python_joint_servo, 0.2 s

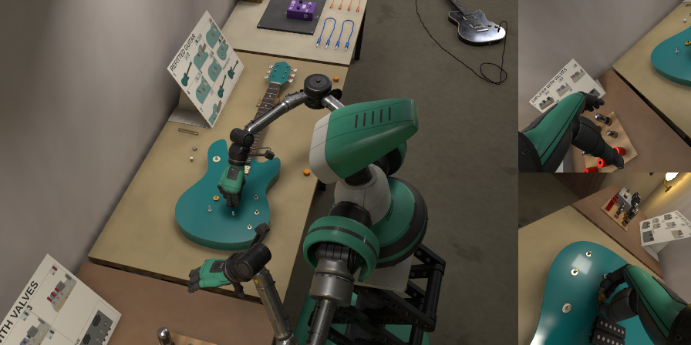R joints 110 40 -95 106 110 -56 -31, 475 -3 58, 2 -3 -100, -1 100 -3, 9, tips 14 34 124, 24 58 124, 6 59 124, -9 40 59, -21 40 54. L joints 1 70 72 128 92 -113 20, 336 415 259, 0 0 -100, -100 0 0, 96, tips 15 12 123, 21 -106 124, 4 -106 125, -13 -107 122, -28 -104 102. Torso joints 143. Base. Camera -24 992 1400, 26 -62 -74, -93 -36 -3
right.servo_j([1.924, 0.705, -1.653, 1.851, 1.915, -0.969, -0.537])
right.gripper.move(0.009)
right.move_thumb(0.014, 0.034, 0.124)
right.move_index(0.024, 0.058, 0.124)
right.move_middle(0.006, 0.059, 0.124)
right.move_ring(-0.009, 0.040, 0.059)
right.move_little(-0.021, 0.040, 0.054)
left.servo_j([0.015, 1.218, 1.264, 2.227, 1.601, -1.970, 0.346])
left.gripper.move(0.096)
left.move_thumb(0.015, 0.012, 0.123)
left.move_index(0.021, -0.106, 0.124)
left.move_middle(0.004, -0.106, 0.125)
left.move_ring(-0.013, -0.107, 0.122)
left.move_little(-0.028, -0.104, 0.102)
torso.move(0.143)
base.move(0.000, 0.000, 0.000)

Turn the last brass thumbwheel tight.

right.servo_j([2.058, 0.752, -1.801, 2.019, 1.601, -0.798, 0.114])
right.gripper.move(0.000)
right.move_thumb(0.018, 0.047, 0.119)
right.move_index(0.022, 0.054, 0.122)
right.move_middle(0.006, 0.054, 0.122)
right.move_ring(-0.010, 0.041, 0.057)
right.move_little(-0.021, 0.041, 0.052)
left.servo_j([0.015, 1.220, 1.263, 2.224, 1.600, -1.969, 0.345])
